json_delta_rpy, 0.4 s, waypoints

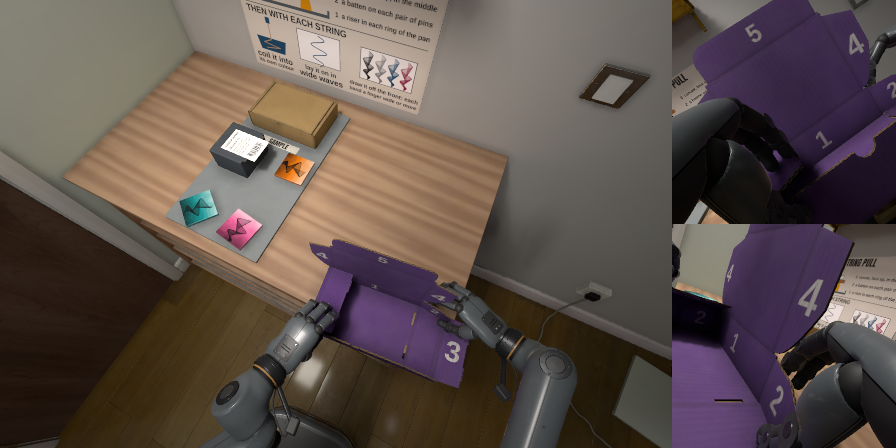R 614 -217 892, 7 60 -80, 56 64 53, 47, tips 18 20 124, 27 83 125, 6 84 124, -16 87 121. L 486 13 930, 53 -21 -82, -81 16 -56, 45, tips 16 -16 123, 26 -79 125, 6 -76 124, -15 -72 121. Base. Camera 403 -68 1636, 41 19 -89, 36 -93 -3

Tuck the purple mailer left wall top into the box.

{"right": {"position": {"x": -1.7, "y": 1.1, "z": -3.5}, "rotation": {"roll": 0.0, "pitch": 0.1, "yaw": 0.3}, "grip": 0.64, "thumb": {"thumb_x": -2.0, "thumb_y": -10.8, "thumb_z": -0.1}, "index": {"index_x": 0.0, "index_y": 3.1, "index_z": 0.0}, "middle": {"middle_x": 0.0, "middle_y": 2.6, "middle_z": 0.0}, "ring": {"ring_x": 0.4, "ring_y": 1.0, "ring_z": -0.1}}, "left": {"position": {"x": 0.9, "y": -0.3, "z": -0.9}, "rotation": {"roll": 0.0, "pitch": 0.1, "yaw": 0.0}, "grip": 0.44, "thumb": {"thumb_x": 0.2, "thumb_y": -3.1, "thumb_z": -0.1}, "index": {"index_x": 0.1, "index_y": 1.1, "index_z": 0.0}, "middle": {"middle_x": 0.0, "middle_y": 0.6, "middle_z": 0.0}, "ring": {"ring_x": 0.3, "ring_y": -0.7, "ring_z": 0.0}}}
